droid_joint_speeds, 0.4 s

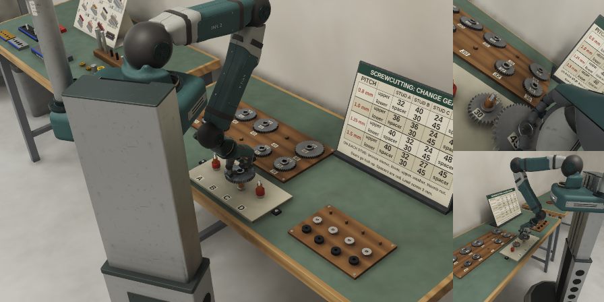R joints 26 87 131 -75 12, 306 -95 63, 5 11 -99, 82 -58 -2, 12, tips 17 27 108, 17 64 109, 6 45 63. Torso joints 980. Base. Camera -1077 -696 1173, 75 35 -56, 36 -93 -9

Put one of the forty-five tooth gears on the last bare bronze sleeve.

[-0.01, 0.11, -0.12, 0.02, -0.04, 1.00, 0.000, 0.000, 0.000, 0.000, 0.000, 0.000, 0.000, 0.000, 0.000, 0.000, 0.000, 0.000, 0.000]
